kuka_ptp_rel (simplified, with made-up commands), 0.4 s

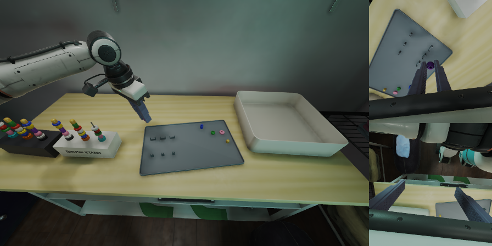R joints 160 69 -101 128 -34 115 -110, 201 -280 355, 0 0 -100, 0 100 0, 128. L joints 92 47 -82 99 88 -87 21, 519 201 157, 18 -11 -98, 52 85 0, 19. Torso joints 328. Base. Camera 152 9 501, 71 8 -70, 11 -99 0

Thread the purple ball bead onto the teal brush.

R: PTP_REL {A1 -0.03, A2 0.07, A3 -0.03, A4 0.13, A5 -0.05, A6 -0.07, A7 0.01}
L: PTP_REL {A1 2.63, A2 13.47, A3 2.73, A4 3.67, A5 4.56, A6 -4.21, A7 -9.30}
L: GRIP(0.3)
